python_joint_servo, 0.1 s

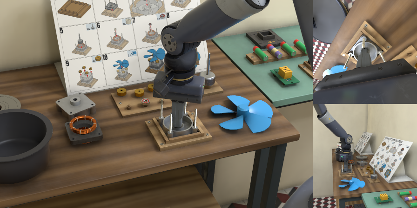R joints 6 41 92 0 48 60, 500 -45 38, 0 0 -100, 92 40 0, 0. Torso joints 460. Base. Camera -61 797 772, 49 -66 -56, -80 -60 1
arm.servo_j([0.104, 0.711, 1.599, 0.005, 0.836, 1.050])
arm.gripper.move(0.000)
torso.move(0.460)
base.move(0.000, 0.000, 0.000)

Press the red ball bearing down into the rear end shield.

arm.servo_j([0.105, 0.716, 1.599, 0.005, 0.831, 1.049])
